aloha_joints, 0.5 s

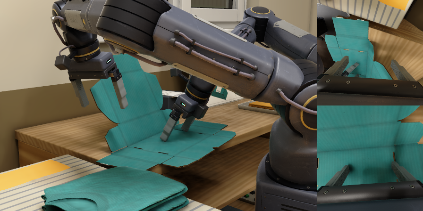R joints 12 63 58 115 -105 72 97, 463 -12 18, 48 2 -88, 5 -100 0, 110. L joints 40 52 70 76 -47 86 121, 529 214 130, -6 -34 -94, 100 5 -8, 110. Torso joints 442. Base. Camera -134 952 326, 55 -81 -20, -83 -56 1
[0.697, 0.915, 1.218, 1.332, -0.818, 1.501, 2.107, 1.00, 0.215, 1.104, 1.005, 2.014, -1.839, 1.260, 1.688, 1.00, 0.442, 0.000, 0.000, 0.000]

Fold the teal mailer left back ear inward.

[0.865, 0.873, 1.247, 1.650, -0.874, 1.252, 2.167, 1.00, 0.215, 1.121, 0.988, 2.003, -1.847, 1.256, 1.691, 1.00, 0.440, 0.000, 0.000, 0.000]
